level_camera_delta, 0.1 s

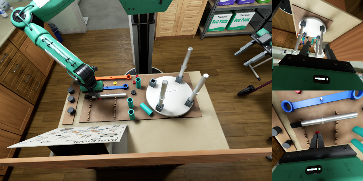R -266 669 401, 1 100 1, 100 -1 4, 4. L 460 452 449, -63 77 -14, 22 0 -98, 56. Base. Camera 766, -5 84 54, 100 5 0

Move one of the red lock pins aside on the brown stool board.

R503526470499500500496 L500500500 B500500500
